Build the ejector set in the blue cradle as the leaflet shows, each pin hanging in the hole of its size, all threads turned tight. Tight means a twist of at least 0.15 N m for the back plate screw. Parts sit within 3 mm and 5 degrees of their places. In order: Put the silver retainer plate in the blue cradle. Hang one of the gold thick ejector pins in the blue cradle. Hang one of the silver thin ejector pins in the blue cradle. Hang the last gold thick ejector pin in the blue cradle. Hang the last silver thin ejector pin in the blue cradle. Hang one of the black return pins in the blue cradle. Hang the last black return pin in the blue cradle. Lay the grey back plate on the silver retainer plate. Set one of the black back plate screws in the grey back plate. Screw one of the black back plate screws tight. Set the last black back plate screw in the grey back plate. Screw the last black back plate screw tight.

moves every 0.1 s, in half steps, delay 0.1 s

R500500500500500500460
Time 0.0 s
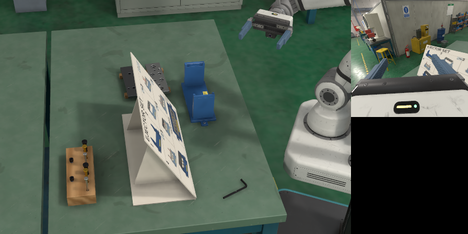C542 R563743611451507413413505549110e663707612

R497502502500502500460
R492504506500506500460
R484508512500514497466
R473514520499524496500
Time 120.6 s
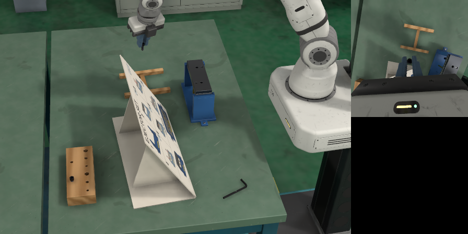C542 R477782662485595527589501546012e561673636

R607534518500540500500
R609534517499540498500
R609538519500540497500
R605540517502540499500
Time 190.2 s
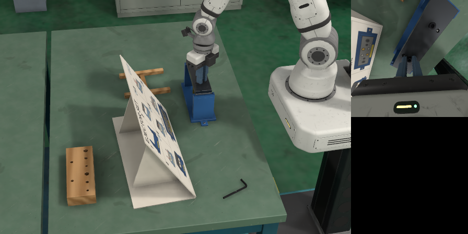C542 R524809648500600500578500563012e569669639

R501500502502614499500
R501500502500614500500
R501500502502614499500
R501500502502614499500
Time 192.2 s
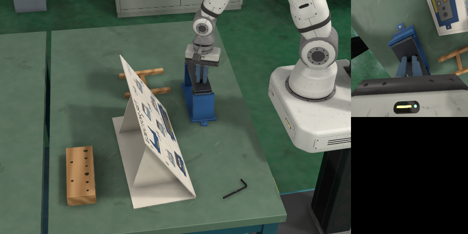C542 R524809648500600500404500529012e569669639

R500500500500614500500
R500500500500614500500
R500500500500614500500
R500500500500590500500
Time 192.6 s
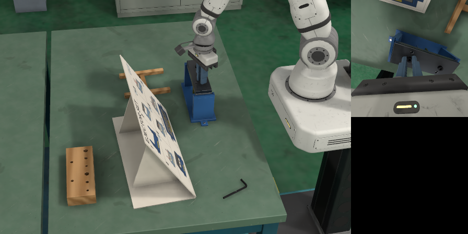C542 R524809648500600500456500590012e569669639

R500498500500546500500
hold
hold
R500498500500500500510
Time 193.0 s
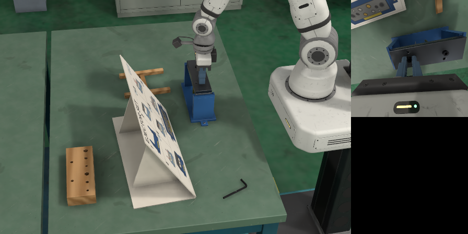C542 R525809648500600500496500600012e569669639

R500498500500500500506
hold
R500500500
R500500500500492500500
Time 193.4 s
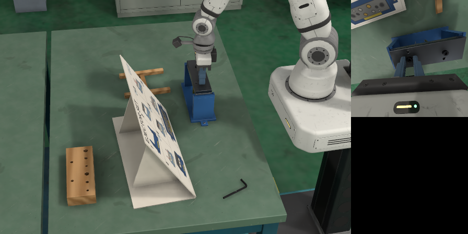C542 R524809648500600500496500600018e569669639

R500500500500454500500
R500500500500412500500
R500500500500390500500
R500500500500386500500
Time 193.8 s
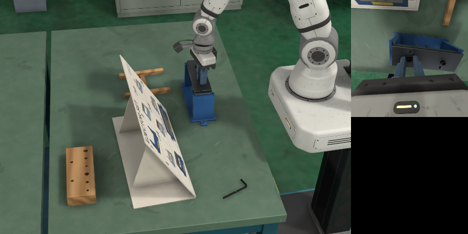C542 R524809648500600500455500590018e569669639

R500500500500386500500
R500500500500386500500
R500500500500386500500
R501500502499386498500
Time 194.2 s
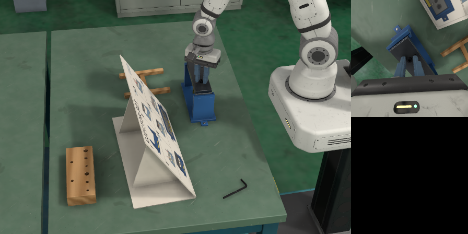C542 R524809648500600501404500528018e569669638

R501500502499386498500
R500500500497386500500
R500500500498386501500
R500498500500386500500
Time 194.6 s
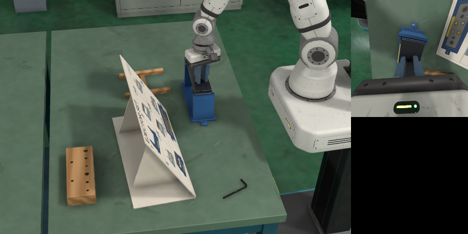C542 R524809648500600500414500449018e569669639

R502498499500386500500
R500500500500386500500
R500500500500386500500
R500500500500386500500
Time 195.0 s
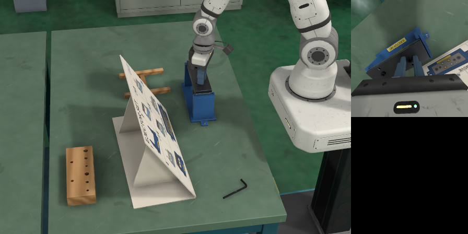C542 R524809648500600500479500402018e569669639

R500500500500386500500
R500500500500386500500
R500500500499386498500
R500500500499386498500
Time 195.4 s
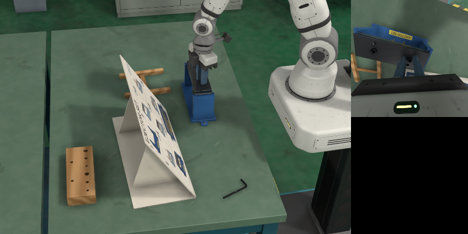C542 R524809648500600500557500418018e569669639

R500500500500386500500
R500498500498386501500
R502498499500386500500
R500500500500386500500
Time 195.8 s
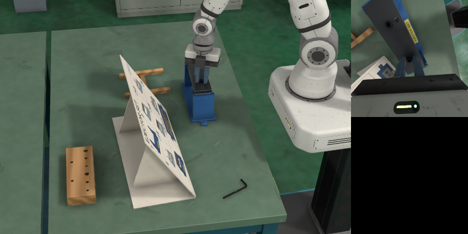C542 R524809648500600500599500486018e569669639

R500500500500386500500
R500500500498386501500
R501500502498386501500
R501500502500394500500
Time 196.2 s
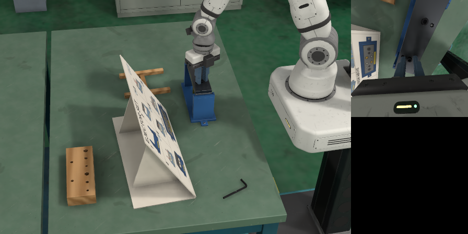C542 R524809648500600500577500563018e569669638

R500500500500432500500
R499500498500472500500
hold
R500500500500500500482
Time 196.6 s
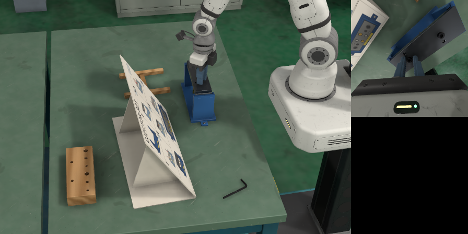C542 R524809648500600500545500589018e569669639

hold
hold
hold
hold
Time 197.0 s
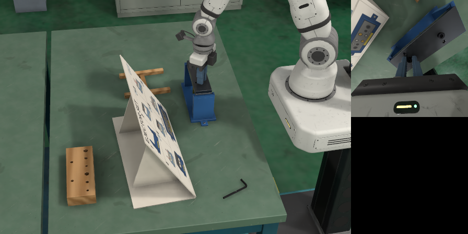C542 R524809648500600500546500589013e569669639

hold
R500498500500508500500
R500498500500546500500
R500498500500588500500
R501498502500610500500
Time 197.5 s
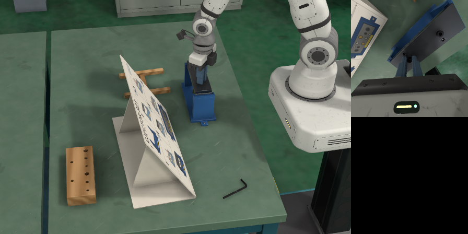C542 R524809648500600500557500582012e569669639

R501498502500614500500
R501498502500614500500
R501498502502614499500
R501498502502614499500
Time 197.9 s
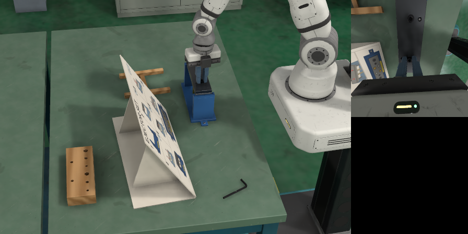C542 R524809648500600500599500516012e569669639

R501498502502614499500
R501498502500614500500
R501498502500614500500
R501498502502614499500
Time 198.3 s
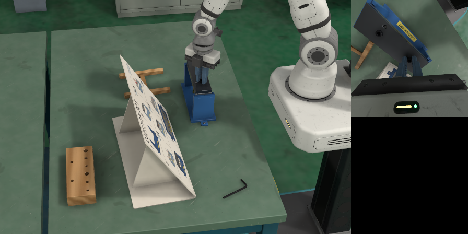C542 R524809648500600500579500439012e569669639

R501498502502614499500
R501498502502614499500
R501498502500614500500
R501498502500614500500
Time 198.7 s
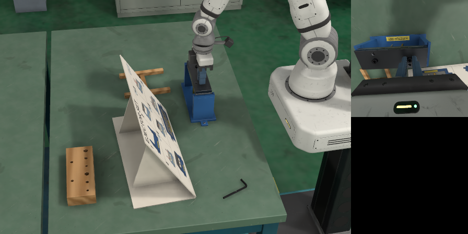C542 R524809648500600500509500400012e569669639

R501498502500614500500
R501498502502614499500
R501498502502614499500
R501498502502614499500
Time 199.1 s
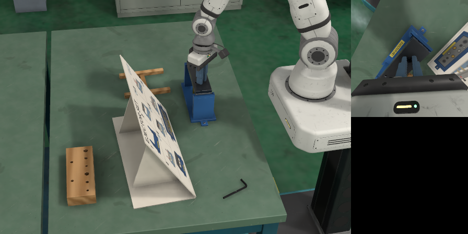C542 R524809648500600500433500426012e569669639

R500498500501614502500
R500498500503614500500
R500498500502614499500
R500500500500614500500
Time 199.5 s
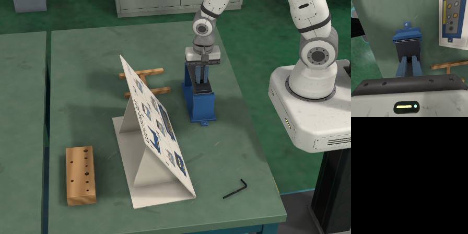C542 R524809648500600500400500499012e569669639

R500500500500614500500
R500500500500614500500
R500500500501614502500
R500500500501614502500
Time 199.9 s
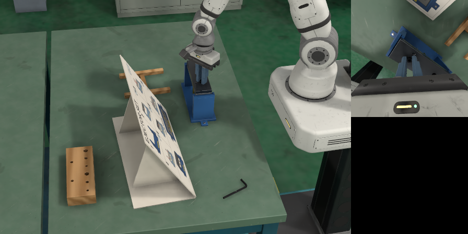C542 R524809648500600500431500572012e569669639

R500498500500606500500
R500498500500568500500
R500498500500526500500
hold
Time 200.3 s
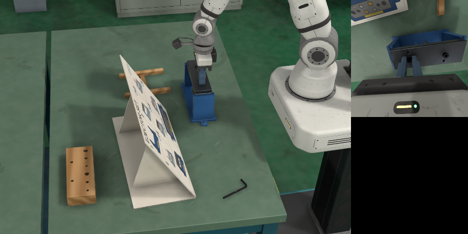C542 R524809648500600500493500600012e569669639

hold
R500498500500500500510
R500498500500500500505
hold
hold
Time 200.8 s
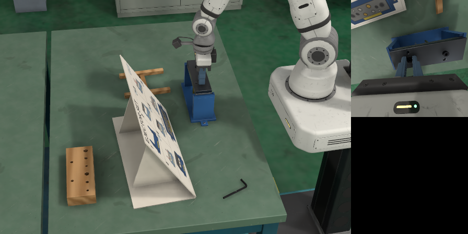C542 R524809648500600500495500600018e569669639

R503500500500476500500
R501500502500434500500
R500500500500400500500
R500500500500388500500
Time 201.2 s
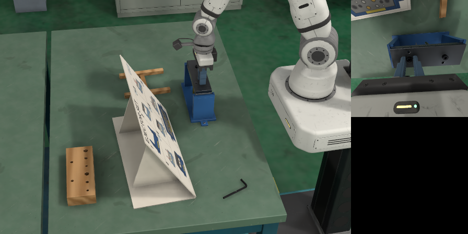C542 R525809648500600500474500597017e569669639

R500500500500388500500
R500500500500388500500
R500500500500388500500
R502500499500388500500
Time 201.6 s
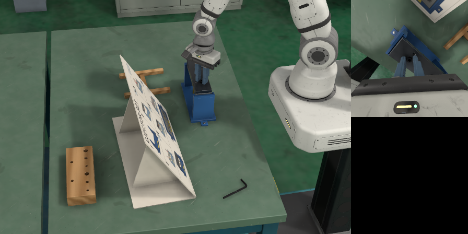C542 R524809648500600500413500549017e569669639

R500500500499388498500
R500500500499386498500
R500500500500386500500
R500500500498388501500
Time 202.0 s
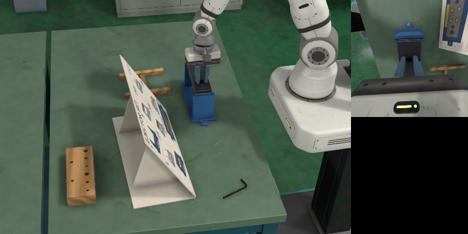C542 R524809648500600500405500470017e569669639

R500498500500388500500
R500500500500388500500
R500500500500388500500
R500500500499388498500
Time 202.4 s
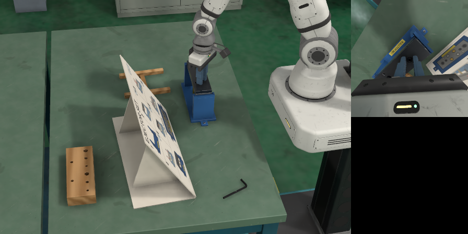C542 R524809648499600500456500410017e569669638

R500498500499388498500
R500500500500388500500
R500500500500386500500
R503500500500386500500
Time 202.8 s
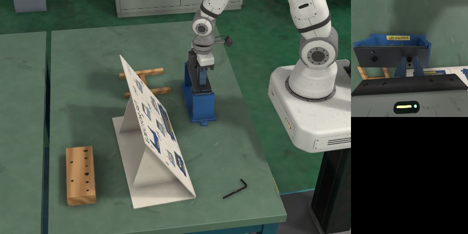C542 R524809648500600500535500406017e569669639

R500500500500388500500
R500500500500388500500
R500498500500388500500
R500500500500388500500
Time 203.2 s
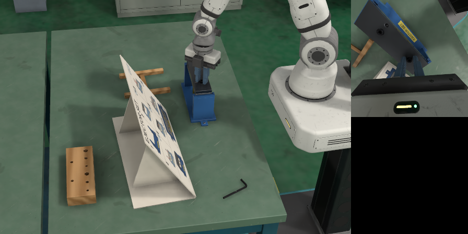C542 R524809648500600500592500461017e569669639

R500500500498412501500
R500500500500454500500
hold
hold
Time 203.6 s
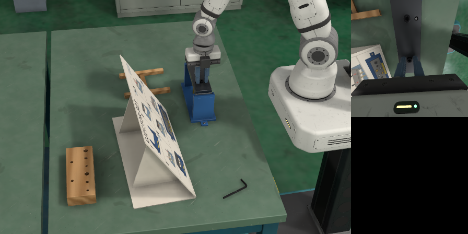C542 R524809648500600500598500520017e569669639

R500500500500500500483
hold
hold
hold
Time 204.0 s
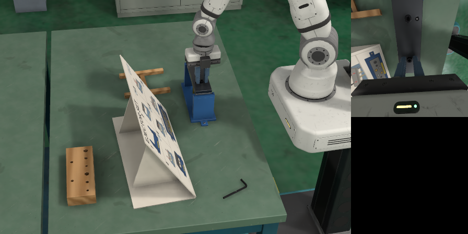C542 R524809648500600500598500521013e569669638

hold
hold
R500500500500524500500
R500500500500568500500
